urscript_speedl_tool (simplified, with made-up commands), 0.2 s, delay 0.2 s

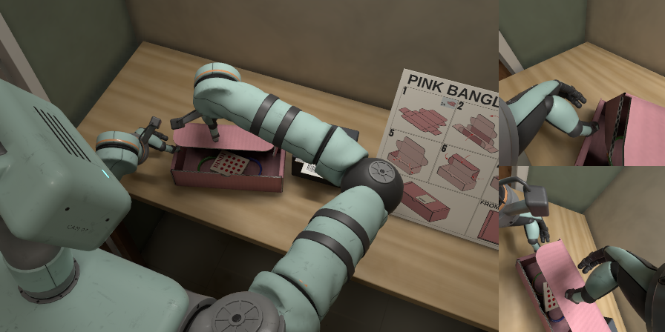R -112 805 632, 2 99 -10, -24 11 96, 44, tips 12 11 104, 17 68 105, 3 67 106. L -220 902 662, 64 72 26, 62 -29 -73, 40, tips 14 -13 104, 18 -66 105, 4 -66 105. Base. Camera 1743, -4 83 55, 100 5 0

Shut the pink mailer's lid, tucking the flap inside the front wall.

right: speedl(in_tool([0.006, -0.017, 0.050, -0.56, 0.00, 0.00]), a=5)
right: rq_move(114)
right: set_thumb([0.000, 0.000, 0.000])
right: set_index([0.000, 0.000, 0.000])
right: set_middle([0.000, 0.000, 0.000])
left: speedl(in_tool([0.000, 0.000, 0.000, 0.00, 0.00, 0.00]), a=5)
left: rq_move(176)
left: set_thumb([0.000, 0.000, 0.000])
left: set_index([0.000, 0.000, 0.000])
left: set_middle([0.000, 0.000, 0.000])
set_base([0.000, 0.000, 0.00])
